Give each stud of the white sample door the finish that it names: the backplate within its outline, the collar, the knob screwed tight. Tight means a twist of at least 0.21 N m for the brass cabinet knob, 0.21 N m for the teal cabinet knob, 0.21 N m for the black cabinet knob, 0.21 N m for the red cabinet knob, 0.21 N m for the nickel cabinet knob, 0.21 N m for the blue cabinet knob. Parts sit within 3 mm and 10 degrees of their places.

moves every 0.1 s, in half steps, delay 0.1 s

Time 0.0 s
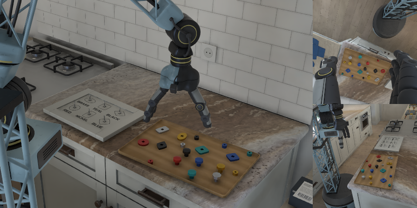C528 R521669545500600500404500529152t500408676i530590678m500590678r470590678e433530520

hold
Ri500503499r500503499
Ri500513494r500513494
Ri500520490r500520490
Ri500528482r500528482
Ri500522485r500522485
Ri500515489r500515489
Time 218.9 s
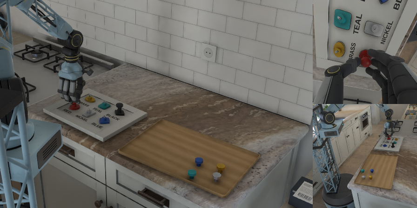C528 R413732695499600500449499414026t500477676i530515677m500527678r470514676e361588625

hold
R501500501501498499500
hold
hold
R500502500500496500500t500504499m500494499
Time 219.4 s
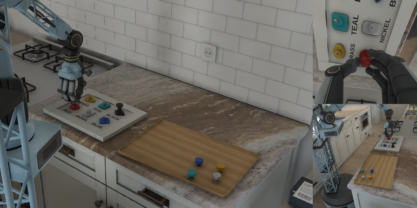C528 R413732695500600500447500415026t500477676i530515677m500527678r470514676e361588625

R499502499500492500500t500499500m500499500
R499502499500482500500i500501500m500501500r500501500
R497502497500468500500t500499500
R497502497500446500500t500499500i500502500m500501500r500502500e514486497
R500500497500422500500t500499500i500503500m500502500r500503500
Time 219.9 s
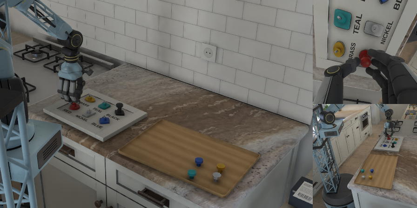C528 R413732694500600500462500407030t500475677i530516677m500528679r470514676e363587624

R499500499500406500500t500495499i500507500m500505500r500507500
R499500499500400500500t500492499i500511501m500507500r500512501
R500500497499398501500i500510501m500504499r500511501
R499498499499396501500t500497499i500507501m500501499r500508501
R500498500499394501500m500498500r500504501
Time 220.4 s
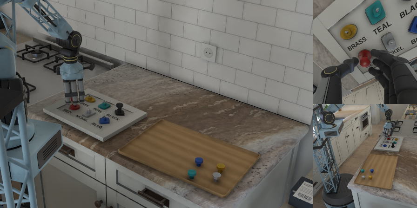C528 R413732694500600500545500411043t500468676i530526677m500534678r470526677e375581624

R500498500500394503500t500501500m500498500
R500498497500394503500t500501500m500497500
R501500496500392500500m500497500r500501500
R500500497500390500500m500497500
R500500500499390501500
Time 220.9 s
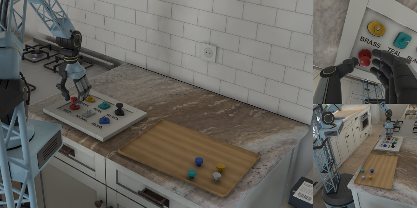C528 R413732694501600500599499485039t500468676i530528678m500531678r470529678e388576622

R503500500499390501500
R503500500500390503500
R500498497500390503500
R501498499499390501500
R501500499499390501500
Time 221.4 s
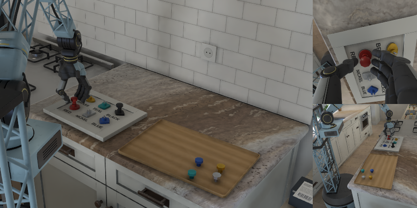C528 R413732693500600500567500574037t500469676i530528678m500529678r470529678e403574621

R503502500499390501500
R503500500499390501500
R503500500500390503500
R500500500500390503500
R501500501500390500500
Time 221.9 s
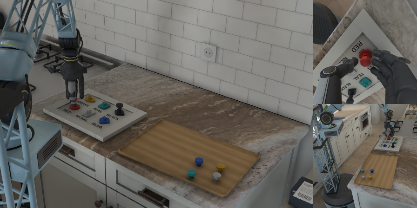C528 R413732693500600500475500597037t500469676i530528678m500529678r470529678e419575619

R501498501500388500500
R500500500499388501500
R503502500499390501500
R501502501500392503500
R499500501501394501500
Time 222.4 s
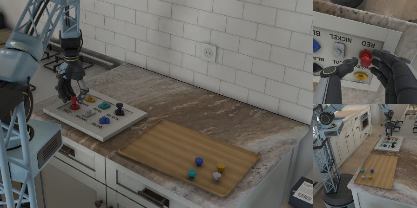C528 R414732694500600500405500532037t500469676i530528678m500529678r470529678e433578618

R499500501500396500500
R500500500500396500500
R499500501499396501500
R500500500499398501500
R500500500501400501500
